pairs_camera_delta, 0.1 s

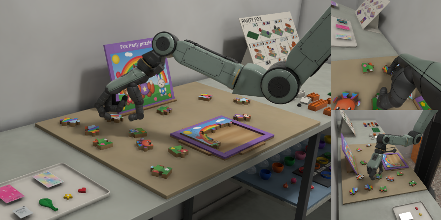R -134 32 1408, -6 97 23, -100 -7 3, 30, tips 21 22 129, 22 91 131, 8 52 89, -13 48 79. Base. Camera 585, 6 -94 -35

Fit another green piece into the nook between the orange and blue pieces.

position x=-33 y=-1 z=+3 rotation rx=-1.6 ry=-4.6 rz=-0.8 thumb thumb_x=+0 thumb_y=+0 thumb_z=+0 index index_x=+0 index_y=+0 index_z=+0 middle middle_x=+0 middle_y=+0 middle_z=+0 ring ring_x=+0 ring_y=+0 ring_z=+0 | base forward=+0 left=+0 turn_left=+0.0
